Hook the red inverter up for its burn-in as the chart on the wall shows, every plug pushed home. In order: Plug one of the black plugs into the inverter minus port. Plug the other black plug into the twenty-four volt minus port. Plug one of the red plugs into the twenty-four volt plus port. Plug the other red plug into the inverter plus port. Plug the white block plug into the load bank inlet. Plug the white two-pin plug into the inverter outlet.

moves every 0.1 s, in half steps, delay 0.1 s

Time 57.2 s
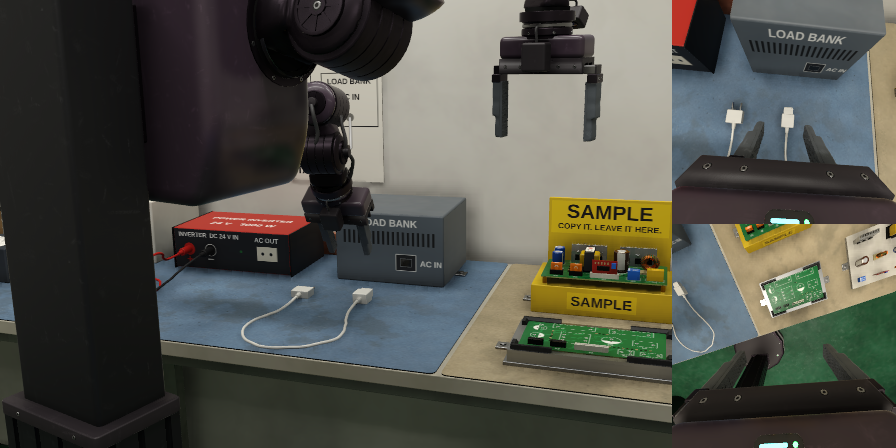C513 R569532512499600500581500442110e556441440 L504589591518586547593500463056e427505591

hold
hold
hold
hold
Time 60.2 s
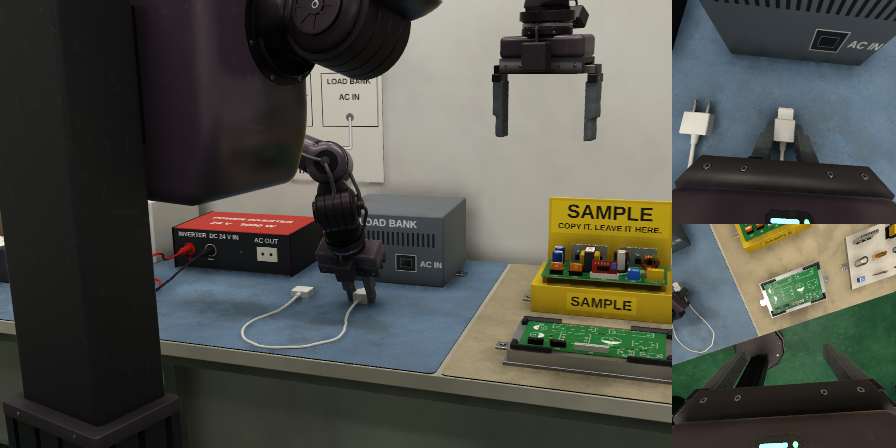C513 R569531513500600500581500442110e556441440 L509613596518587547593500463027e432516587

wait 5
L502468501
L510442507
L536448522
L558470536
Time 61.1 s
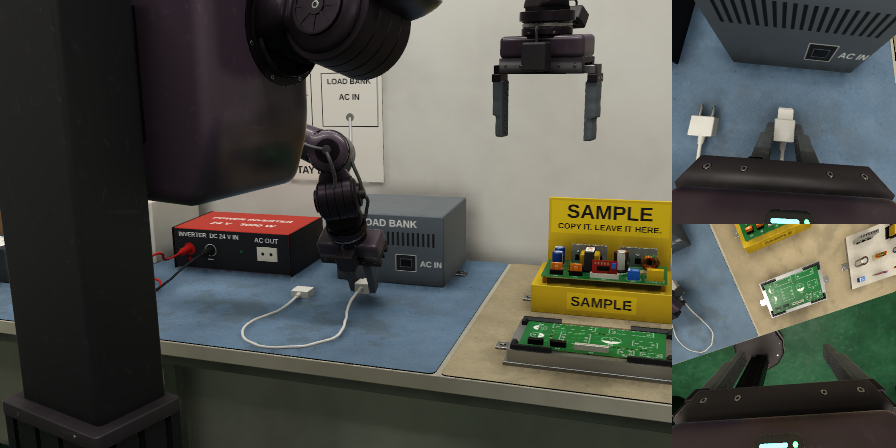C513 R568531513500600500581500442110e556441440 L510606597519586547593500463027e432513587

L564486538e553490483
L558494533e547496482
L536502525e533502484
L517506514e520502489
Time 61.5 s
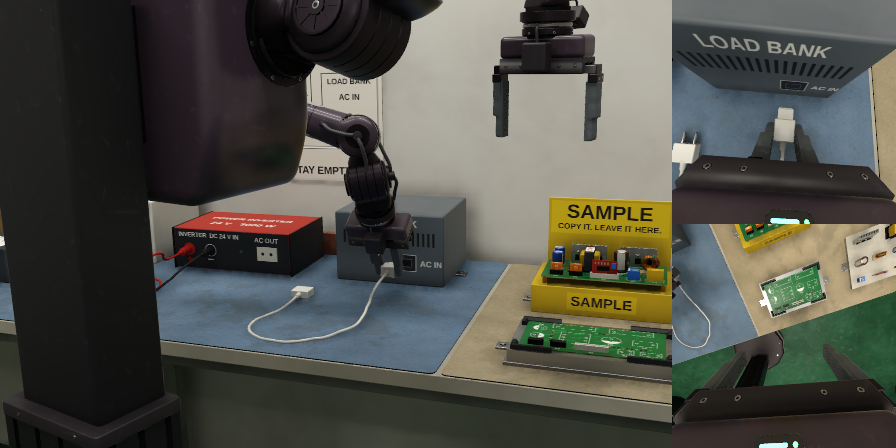C513 R569532513500600500581500442110e556441440 L523603605518587547593500463027e442511584

L503504507
L499500502
hold
L498498499498500499500
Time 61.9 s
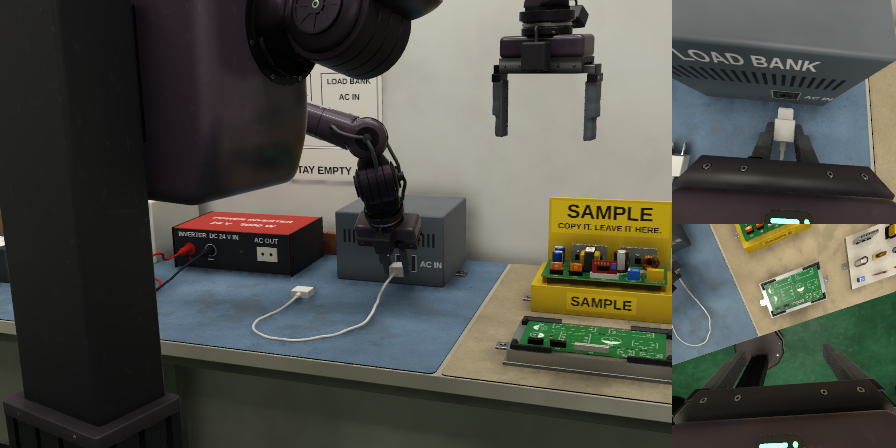C513 R568531513500600500581500442110e556441440 L526604607518587547593500463027e445512583

hold
L496498499
L496498502
L499498512
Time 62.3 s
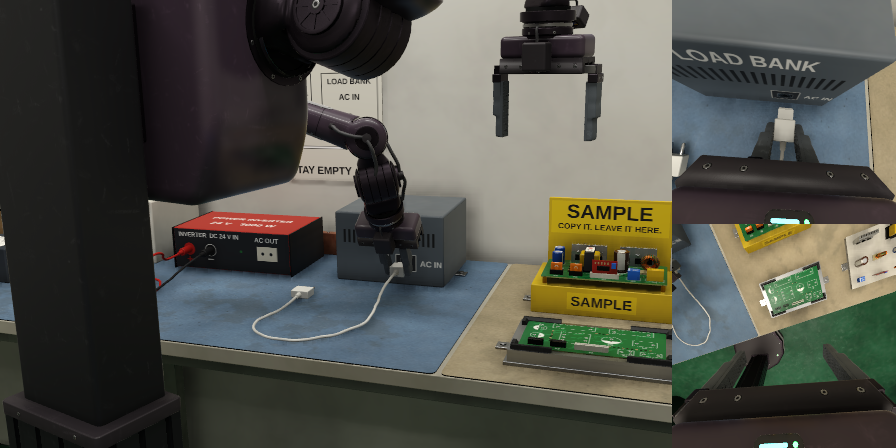C513 R569531513500600500581500442110e556441440 L526604607519587546593500463027e444512583

L504498522502500501500
L504498525
L506498523
L505498521
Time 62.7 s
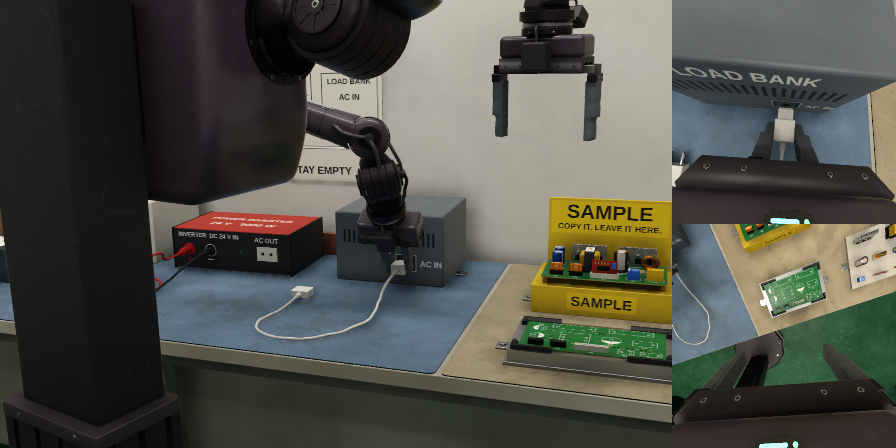C513 R568531513500600500581500442110e556441440 L527604611518587547593500463027e445512582

L506498519
L506498523
L507498525
L506498526
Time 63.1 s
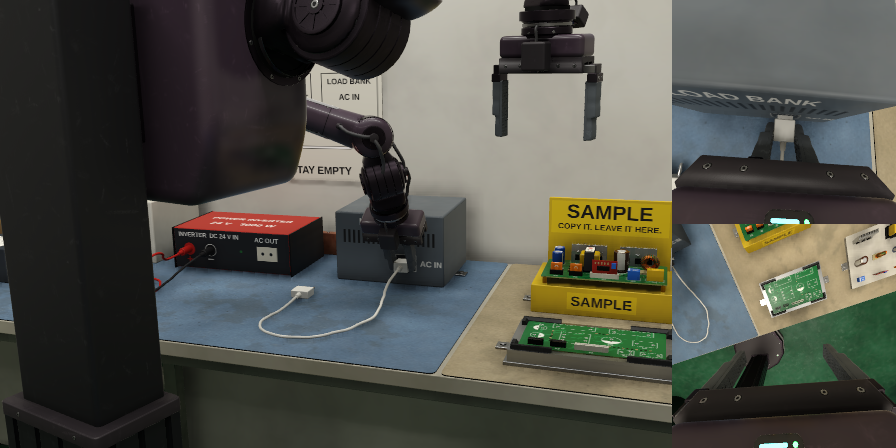C513 R568531512500600500581500442110e556441440 L528604615518587546593500463027e447512581

L507498525
L505498521
hold
hold
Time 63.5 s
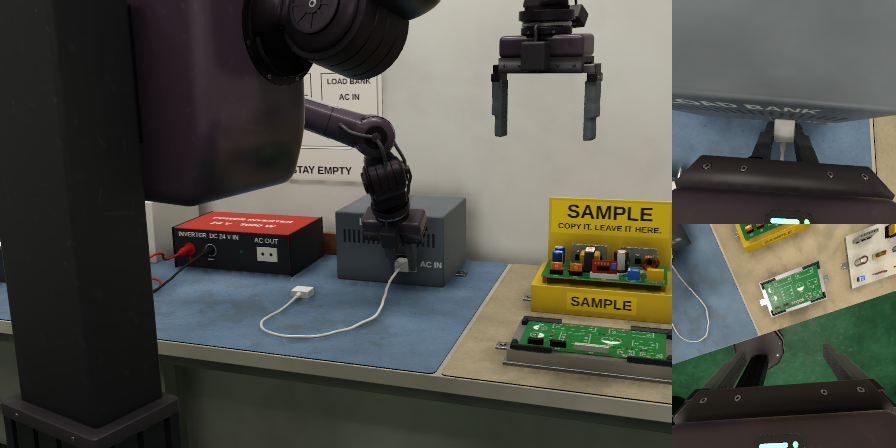C513 R568531512500600500581500442110e556441440 L529604616518587545593501463027e449512581

L500498507
L493498495
L493498493
hold
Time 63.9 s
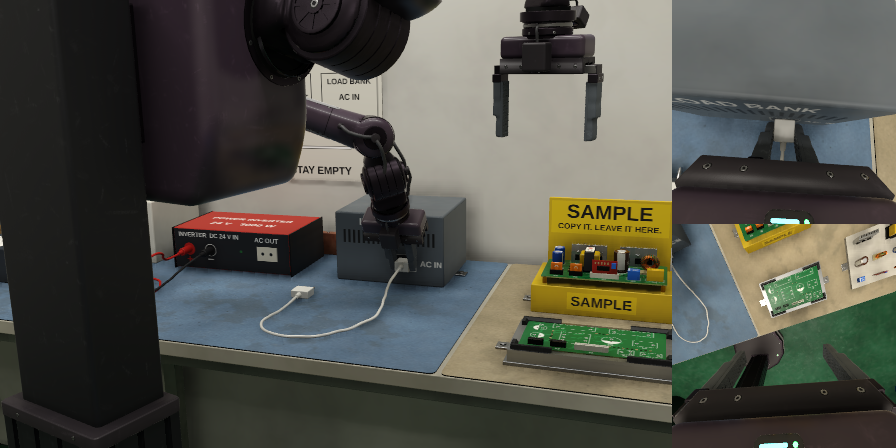C513 R569532513500600500581500442110e556441440 L529604616518587546593501463027e447512581

L495496494
hold
L495496494500500500519
hold
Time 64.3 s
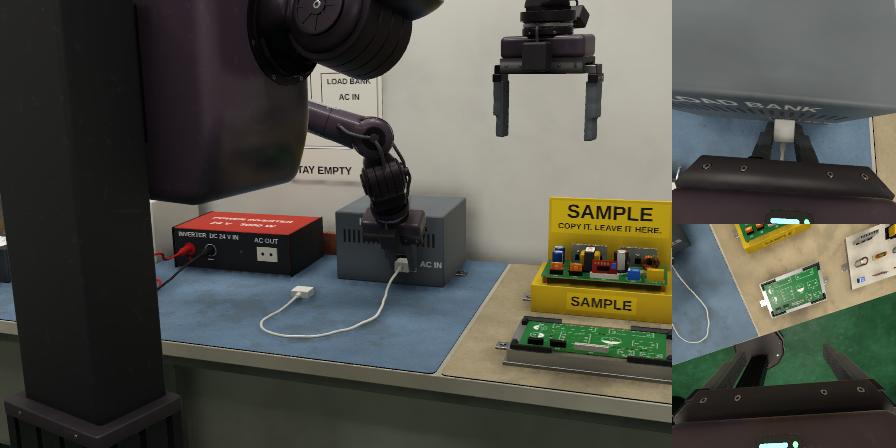C513 R569531513500600500581500442110e556441439 L529604616518587547593500463027e447512582

hold
hold
hold
hold
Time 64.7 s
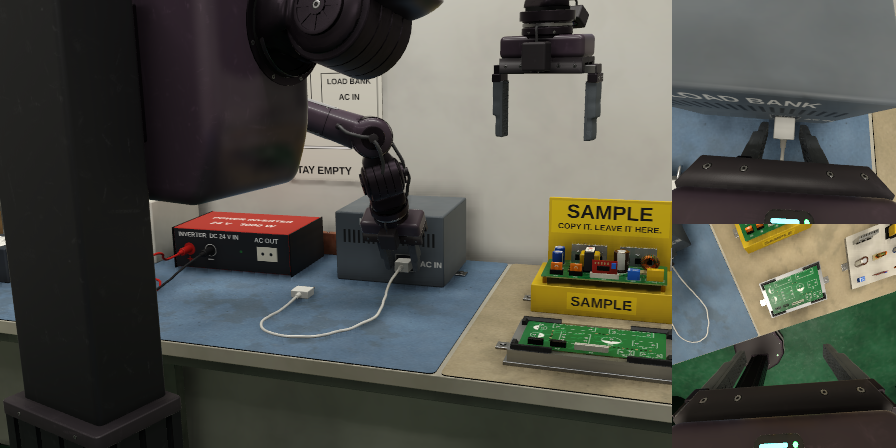C513 R568531513500600500581500442110e556441439 L528604615518587547593500463046e447512582

L497496498
L490468486
L477440474500500500506
L447440468
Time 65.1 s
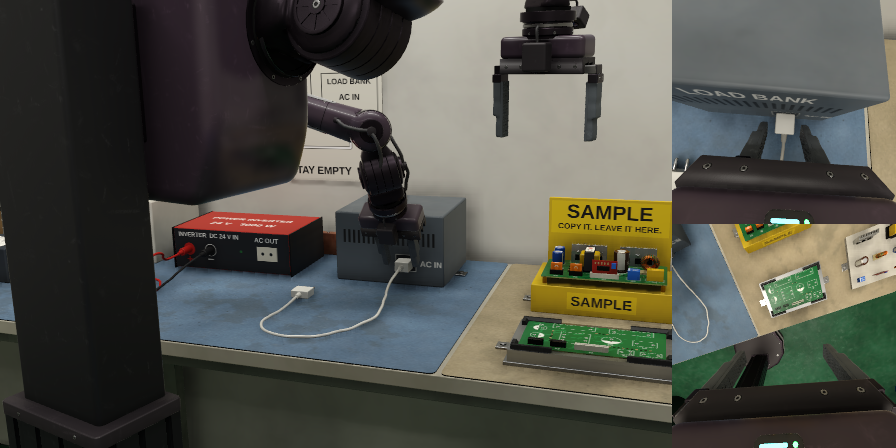C513 R569532513500600500581500442110e556441440 L527599613518587546593500463046e445510583

L415460468500498500515
L401478474
L394494480500500500517
L393500482e414488518
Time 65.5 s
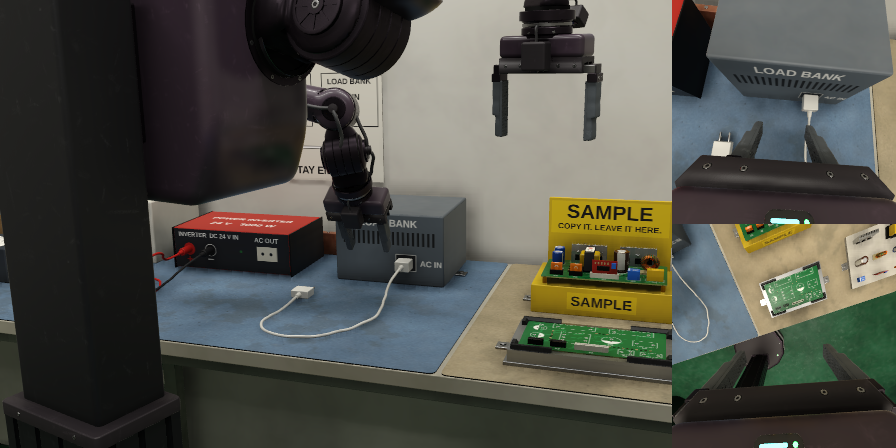C513 R568531513500600500581500442110e556441440 L510592606519586547593500463063e430506590

L394502480
L399504481499498502500
L403510481
L421518484
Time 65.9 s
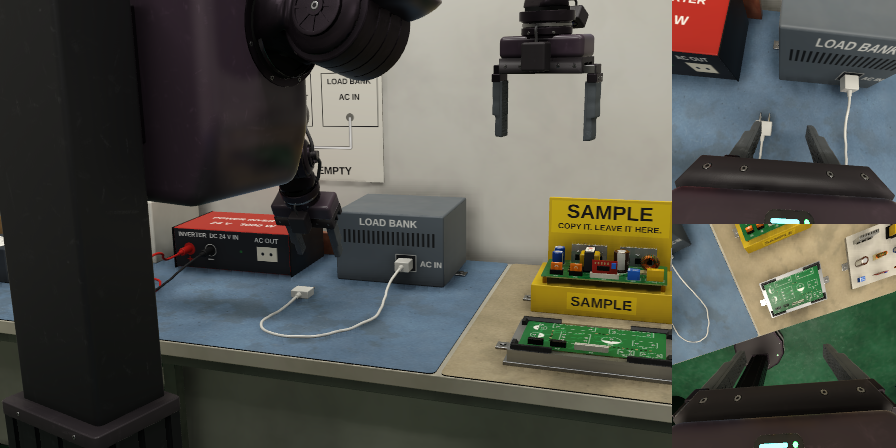C513 R568531513500600500581500442110e556441440 L490592603518586547593500464063e410504592

L444524490
L469524495500500500500
L490522498
L498512499
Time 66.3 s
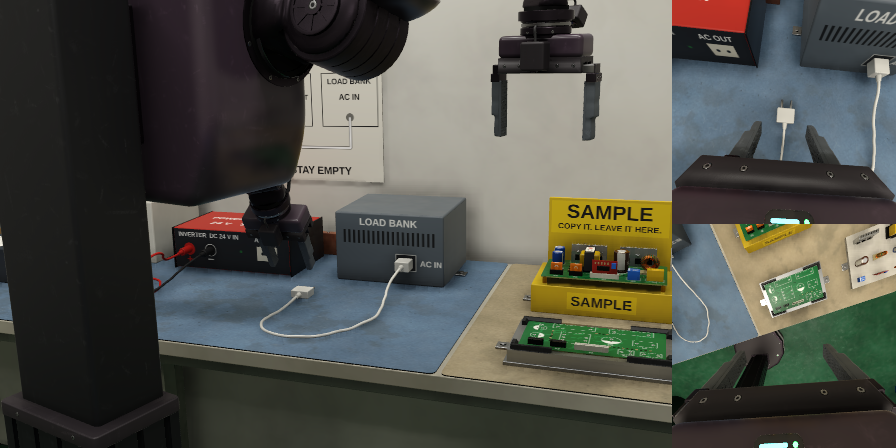C513 R568531513500600500581500442110e556441440 L477597601518587547593500464063e399505591

hold
hold
hold
hold
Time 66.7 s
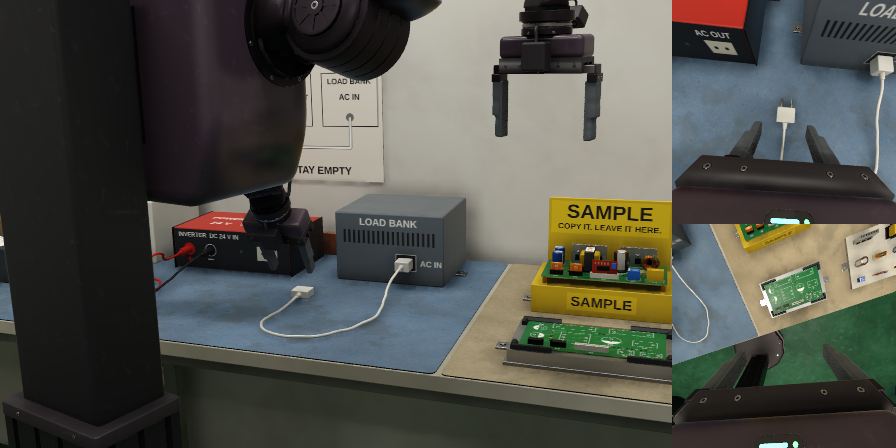C513 R568531513500600500581500442110e556441440 L477599601518587547593500464063e399505591

hold
L501500498
hold
hold
hold
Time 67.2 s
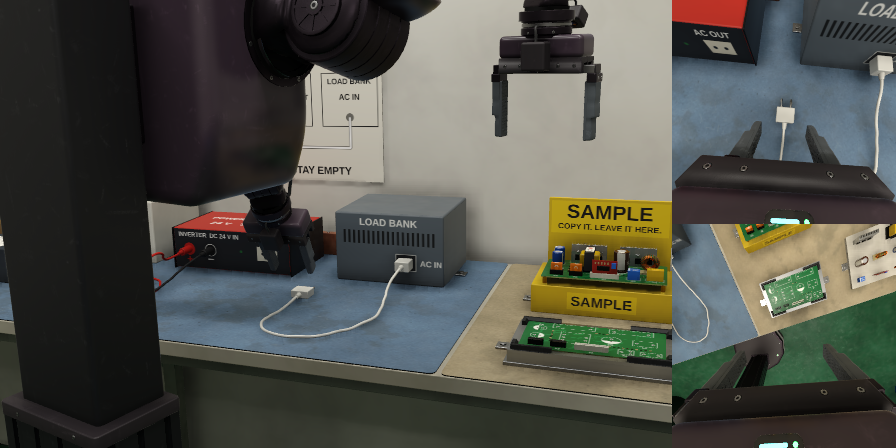C513 R568531513500600500581500442110e556441440 L477599600518587547593500464063e399505591

L506516509
L512534521
L511538522
L512534518501502498500
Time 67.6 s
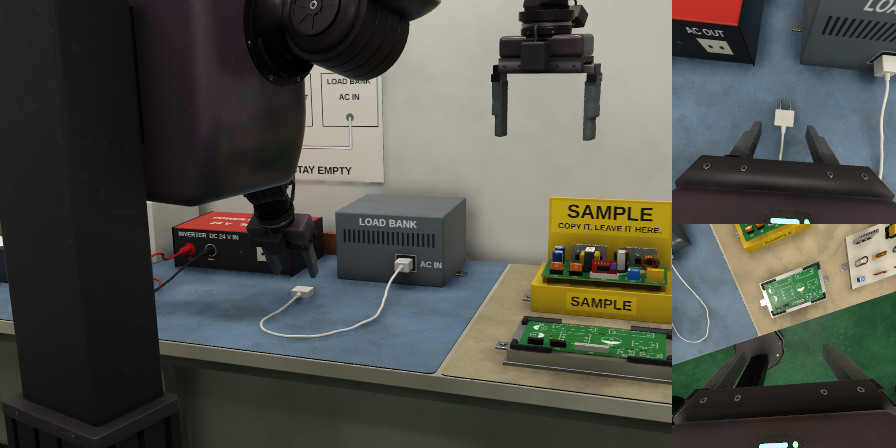C513 R568531513500600500581500442110e556441440 L479603603518587547593500464063e401507591

L508528513
L503524507
L501522506
L501520506
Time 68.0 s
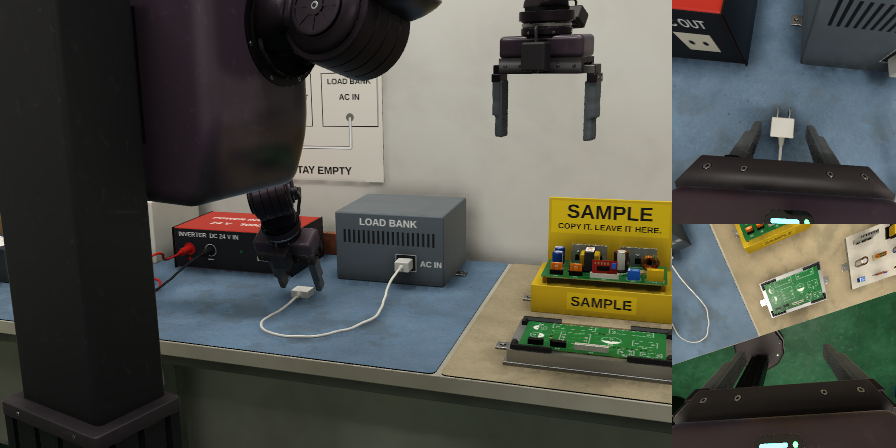C513 R568531513500600500581500442110e556441440 L481610606518586547593500463063e403510591

L500512503
hold
hold
L498498496500500500460
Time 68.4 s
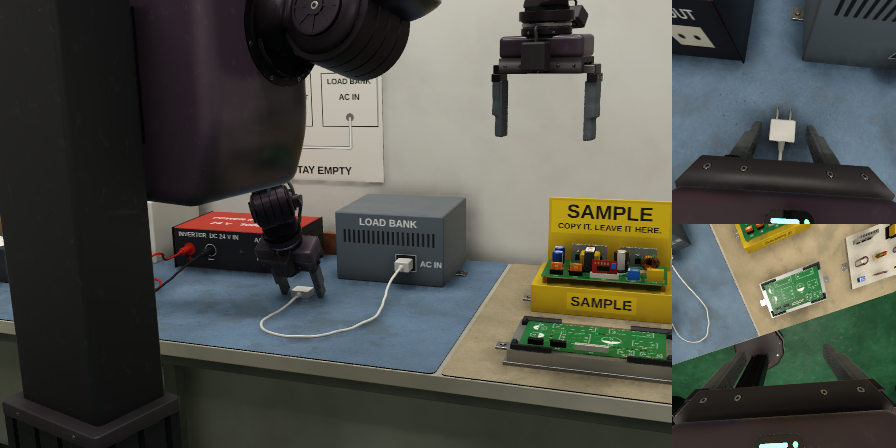C513 R568531513500600500581500442110e556441440 L481613607518586547593500463063e404511591

L498498499500500500460
L498498499500500500460e506496502
Le508492503
L500498497500500500460
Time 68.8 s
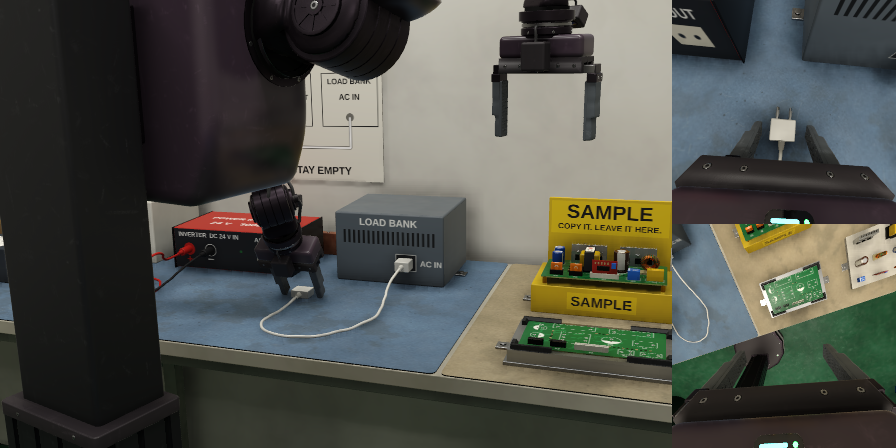C513 R568531513500600500581500442110e556441440 L481613607518586547593500463055e404510591

L498498499500500500460
L498498499
hold
hold
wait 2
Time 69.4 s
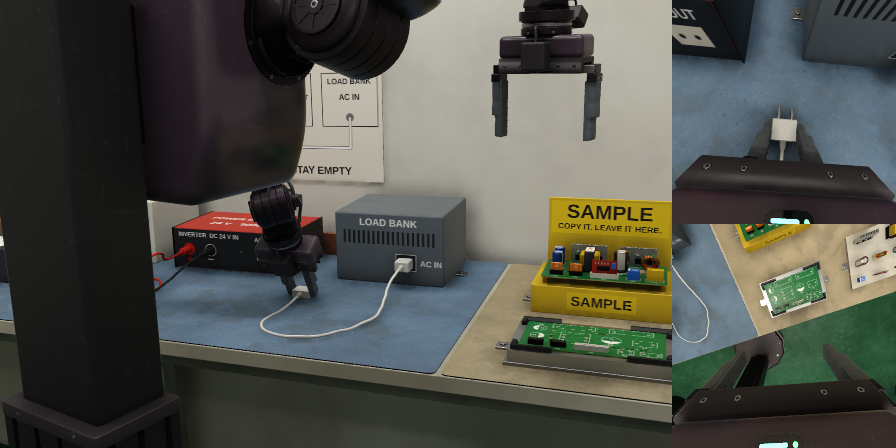C513 R568531513500600500581500442110e556441440 L481613607518587547593500463034e405510591

hold
L492464504
L481434513
L456442535
L431466557
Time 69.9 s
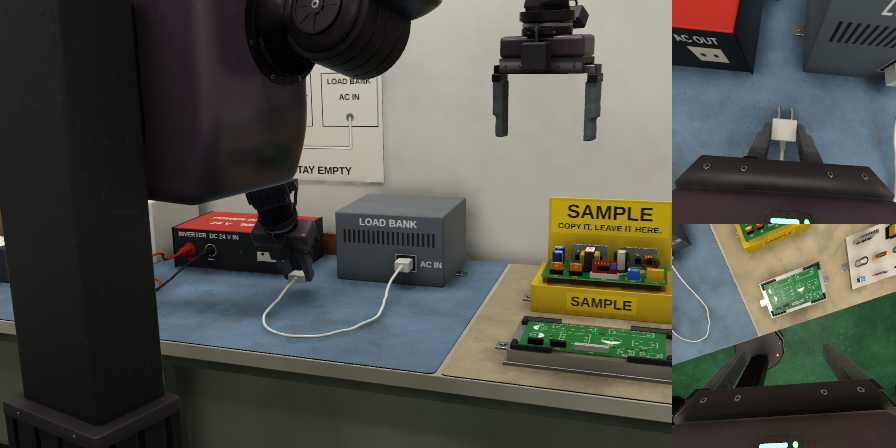C513 R569531513500600500581500442110e556441440 L479605609518586547593500463034e401506591

L419484568
L420494569
L433500558
L452502544
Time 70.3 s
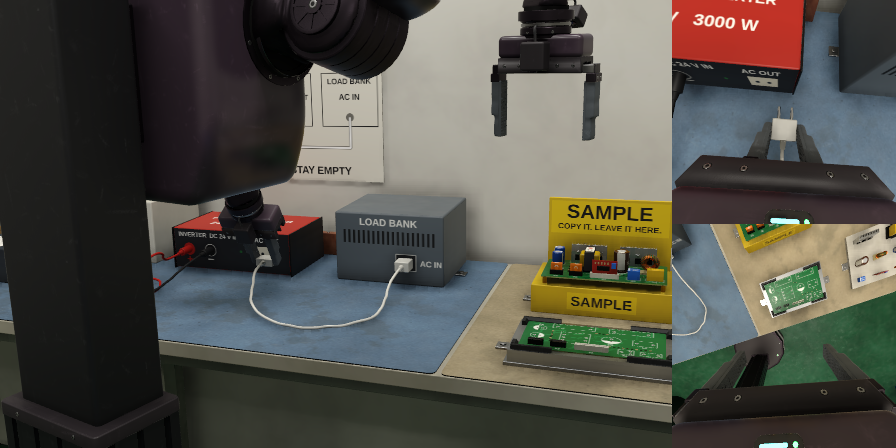C513 R568531513500600500581500442110e556441440 L463601622518587547593500463034e384501587

L474508530
L490512518
L497508508
hold
